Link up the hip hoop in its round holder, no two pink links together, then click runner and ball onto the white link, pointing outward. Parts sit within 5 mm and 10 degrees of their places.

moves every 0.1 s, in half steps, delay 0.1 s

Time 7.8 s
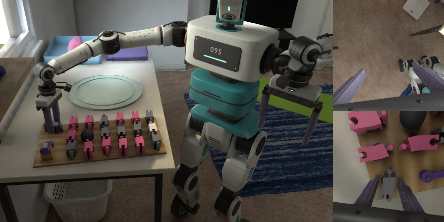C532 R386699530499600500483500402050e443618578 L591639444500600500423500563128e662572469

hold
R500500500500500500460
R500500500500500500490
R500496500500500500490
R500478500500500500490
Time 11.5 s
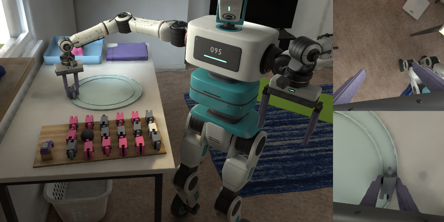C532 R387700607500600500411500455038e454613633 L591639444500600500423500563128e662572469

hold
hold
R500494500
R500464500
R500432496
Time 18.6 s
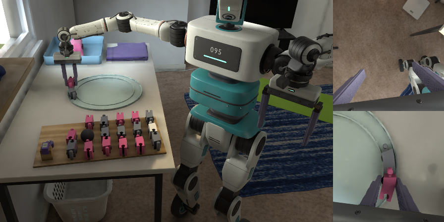C532 R382695622500600500401500488038e455612634 L591639444500600500423500563128e662572469

R501532498
R500518500
hold
hold
hold
R498502499499500502512
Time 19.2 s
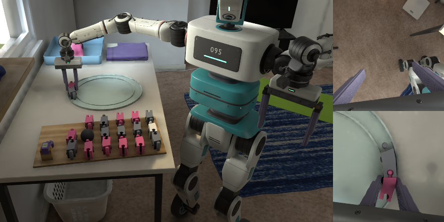C532 R382700621501600500401501488038e454613633 L591639444500600500423500563128e662572469

hold
hold
hold
R500480500
R502444501
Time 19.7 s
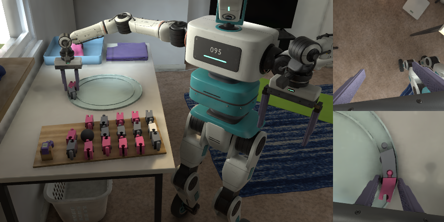C532 R382700621500600500401500488050e454613633 L591639444500600500423500563128e662572469

R504426487
R511432459
R516450430
R522468408501498498500
R525484397
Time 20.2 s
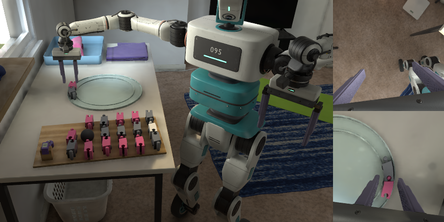C532 R385684611499600500401499488050e456611636 L591639444500600500423500563128e662572469

R527494393
R526500395
R526502395
R527500393
R527500393498498499500
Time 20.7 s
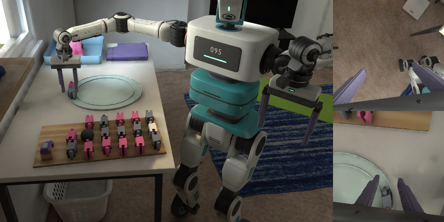C532 R392683582500600500401500487050e452612629 L591639444500600500423500563128e662572469

R527500393e476496449 Le498500499
R527500393
R525498392
R526500395
R526500395
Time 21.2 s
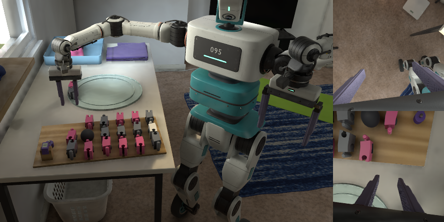C532 R399683552500600500401500486050e445612614 L591639444500600500423500563128e662572469

R527500393
R525498392500498500500
R526498395
R526500395
R526502395
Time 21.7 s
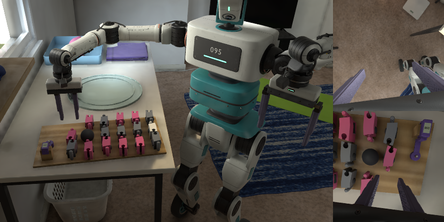C532 R406682523501600500401501485050e441612592 L591639444500600500423500563128e662572469

R526506395497498501500
R526516395
R523526407
R518530426
R509524453
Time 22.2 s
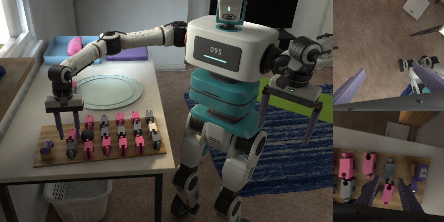C532 R413687496501600500401501484050e446614565 L591639444500600500423500563128e662572469

R502512481
hold
R499498502
hold
R500512500
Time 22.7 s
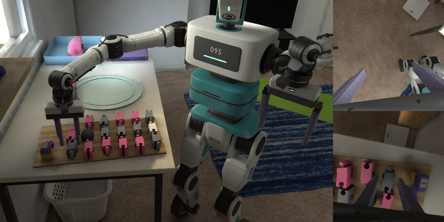C532 R414689492500600499401500484050e448616559 L591639444500600500423500563128e662572469

R497538501502502501500
R498550504
R499546502500502500500
R500530500
hold
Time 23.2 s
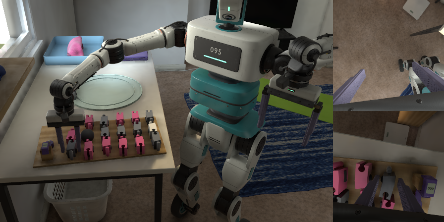C532 R413699492500600500401500486050e449620558 L591639444500600500423500563128e662572469

R500502500
hold
R500500500500500500460
R500500500500500500460
R500500500500500500460
hold
R500500500500500500460
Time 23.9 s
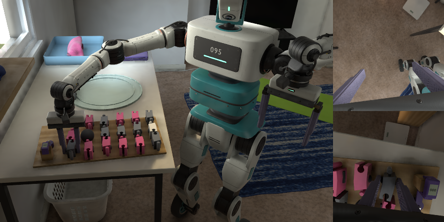C532 R414699493500600500401500486038e449621558 L591639444500600500423500563128e662572469

R500500500500500500490
R500488500500500500490
R500466500500500500490
R500448500
R500440500
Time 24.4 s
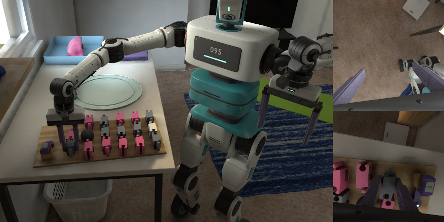C532 R413695492500600500401500486038e449619558 L591639444500600500423500563128e662572469

R497444516e489466523
R492454545500502500500
R484468575500506500500
R478482596501508498500
R479492605501508498500
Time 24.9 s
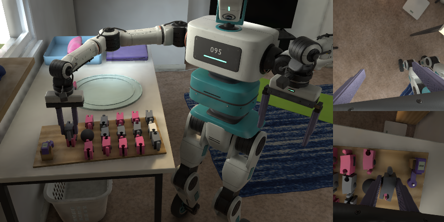C532 R411683504499600500401499489038e444612570 L591639444500600500423500563128e662572469

R478498607501508498500
R477500609501508498500
R477500609501508498500
R478500607500508500500
R478500607502508501500
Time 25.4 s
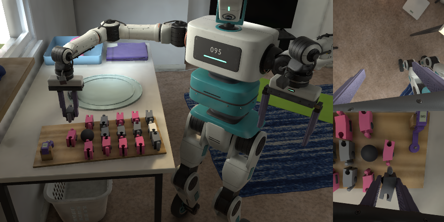C532 R405682534500600499400500496038e442612597 L591639444500600500423500563128e662572469

R477500609503508499500
R477500609501508498500
R478500607500508500500
R478500607500508500500
R477500609500508500500
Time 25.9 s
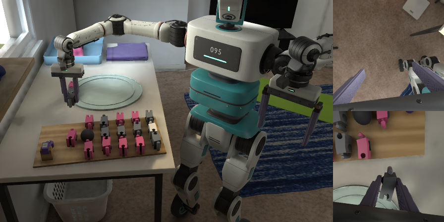C532 R399682563499600499400499504038e447612619 L591639444500600500423500563128e662572469

R477500609500508500500
R478500607502506501500
R478500607503506499500
R475500608503508499500
R475500608500508500500
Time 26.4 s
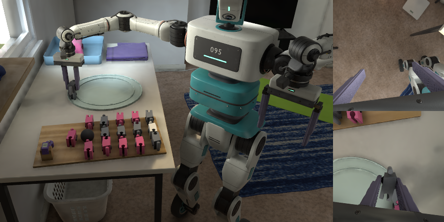C532 R392682593500600500401500511038e454611634 L591639444500600500423500563128e662572469

R477500609500508500500
R477500609502508501500
R478504607502508501500
R478512607502508501500
R479518594502508501500
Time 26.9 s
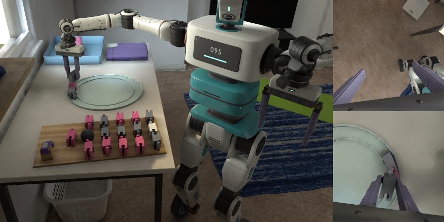C532 R386683623500600500402500518038e459611640 L591639444500600500423500563128e662572469

R483524576502506501500
R487520549
R494508522
R498500504
hold
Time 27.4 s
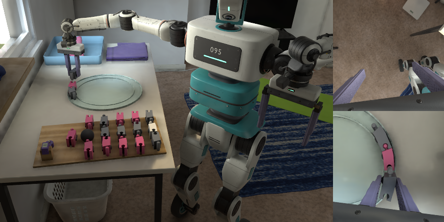C532 R383687637500600500402500521038e458611638 L591639444500600500423500563128e662572469

hold
R501506498497502501500
R503514499
R502520501
R502524501
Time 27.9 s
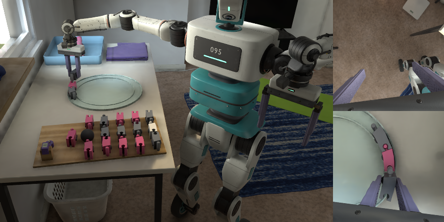C532 R383689637499600499403500522038e458611639 L591639444500600500423500563128e662572469

R501536498
R499544497
R498542499
R498532499500502500500
R500516500
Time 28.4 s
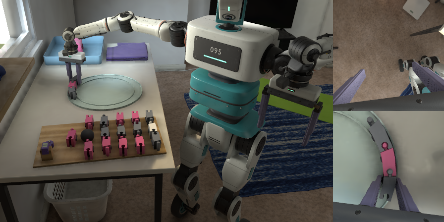C532 R383699637500600499403500522038e456613637 L591639444500600500423500563128e662572469

R500504500
hold
hold
R500502500500500500512
hold
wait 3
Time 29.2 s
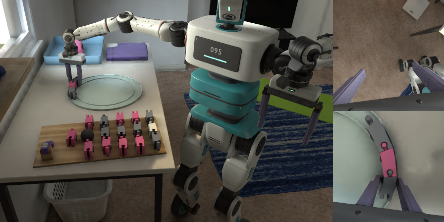C532 R383700637500600499403500523050e456613636 L591639444500600500423500563128e662572469

hold
R500480500
R500446500
R510428489500498500500
R525432470500496500500
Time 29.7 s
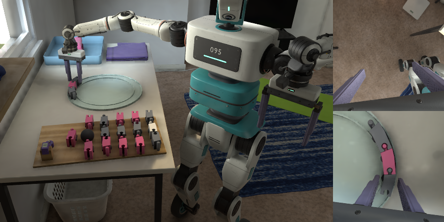C532 R383693636499600499403500523050e457612637 L591639444500600500423500563128e662572469

R540448448500492500500
R553468430501490498500
R563484419501490498500
R565496416498490499500e522500524
R565500416498490499500
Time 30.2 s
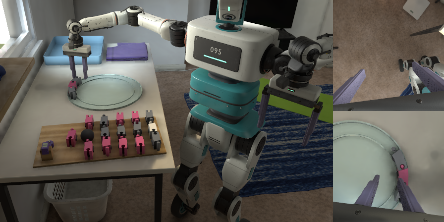C532 R396683619499600500401499515050e466608647 L591639444500600500423500563128e662572469

R565502416499490497500
R567502417499490497500
R567502417499490497500
R565500416499488497500
R565500416499488497500
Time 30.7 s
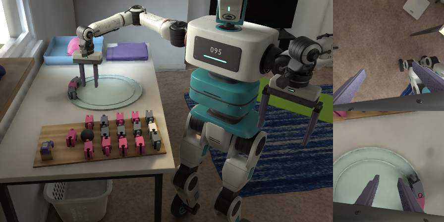C532 R414683597499600500400499505050e468608649 L591639444500600500423500563128e662572469

R565500416498490499500
R565502416498490499500
R565502416498490499500
R565500416499490497500
R564500417499488497500
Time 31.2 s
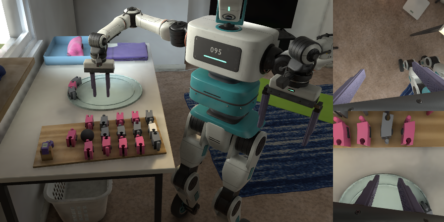C532 R432683574499600500400499496050e462609644 L591639444500600500423500563128e662572469

R564502417498488499500
R564508417500490500500
R564518417500490500500e456514430
R555526427498490499500e463510434
R543528443498492499500
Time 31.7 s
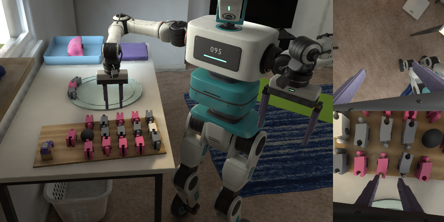C532 R449685551499600500401499485050e451613628 L591638444500600500423500563128e662572469

R528522465
R513510486
R502502496
R500500500
hold
R501512503
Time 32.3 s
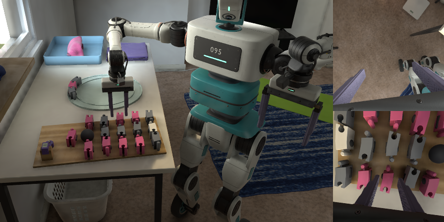C532 R454689545500600500401499483050e447615619 L591639444500600500423500563128e662572469

R503536504501498498500
R503548504
R502544501
R500530500
hold
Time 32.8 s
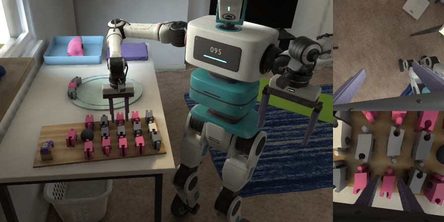C532 R454698545501600500402501482050e447617619 L591639444500600500423500563128e662572469

R500502500
R500500500500500500460
R500500500500500500460
R500500500500500500460
R500500500500500500460
